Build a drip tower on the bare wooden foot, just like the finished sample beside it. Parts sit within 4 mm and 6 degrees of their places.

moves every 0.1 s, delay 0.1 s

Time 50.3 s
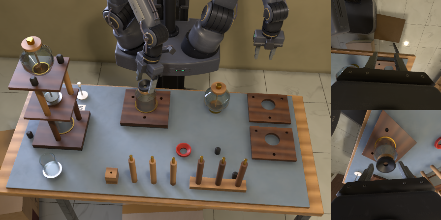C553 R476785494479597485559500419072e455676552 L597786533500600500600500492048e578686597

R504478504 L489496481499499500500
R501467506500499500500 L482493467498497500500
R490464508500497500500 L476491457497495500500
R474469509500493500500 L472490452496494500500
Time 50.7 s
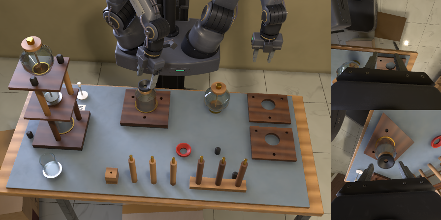C553 R477777496479597484559500419072e451675556 L594785526500600499600500494048e580684591

R458479509500489500500 L470490452495494501500
R448486510500485501500 L468489452495494501500
R446492510500484501500 L469489453495494500500
R446494511500484500500 L470489453495494500500
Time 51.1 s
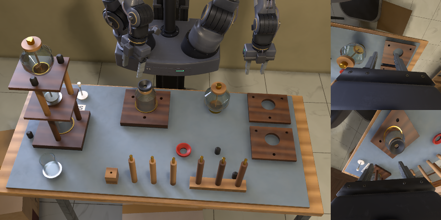C553 R463767499482597481570499429072e432676567 L582781506500600493600500503048e581681576

R446496511500484500500 L470489453495494500500
R446498512500484501500 L470488453495494500500
R446500512500484501500 L469487454496494500500
R446502513500484501500 L469487454496494500500
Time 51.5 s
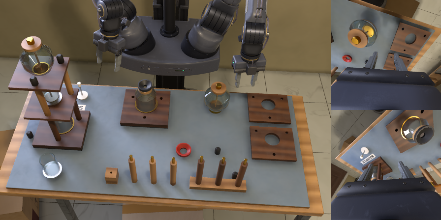C553 R437766504488597477586499450072e409685585 L568776484502599487599500513048e577679557

R446503513500484501500 L469487454495494499500
R447502512500484501500e477525531 L470488455495494499500
R447500511500484501500e478526527 L469488454495494499500e476502465
R452499510500485501500e482524522 L470488455496494500500
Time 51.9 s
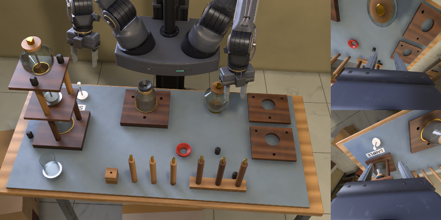C553 R415767508493596475596499471072e399696599 L555771464504598481598500522048e569679541

R458498508500487501500e487520516 L470488455496494499500
R466497507500489500500e490516511 L470488455496494499500
R473497506501491500500e492513507 L469489453495494499500
R482497504500494501500e495508504 L470489454495494499500
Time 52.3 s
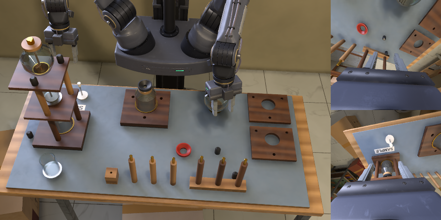C553 R400766511498596474599499487072e395702604 L544767447507597478596499529048e561682530

Re498503501 L470490454495494499500
L470490456496495499500
L473492459496495499500
R501499501 L476494463496495499500
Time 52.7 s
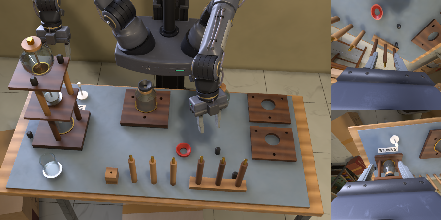C553 R395766512498596474600500493072e393704605 L531763428511596473593500537048e549689516

L480498468496495499500
L487503477497496499500
L497508487
L502509495
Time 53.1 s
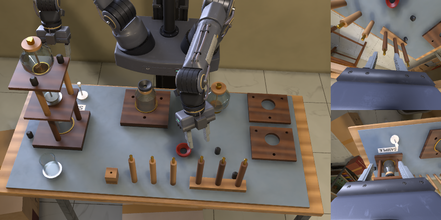C553 R395766512498596474600500493072e393704605 L522763413515594470590500544048e538699505

hold
hold
hold
hold
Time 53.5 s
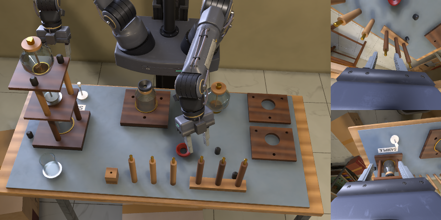C553 R395766512498596474600500493072e393704605 L523764413515594469590500544048e538700505

hold
R502499501 L502499501
R503498500 L503499501
hold
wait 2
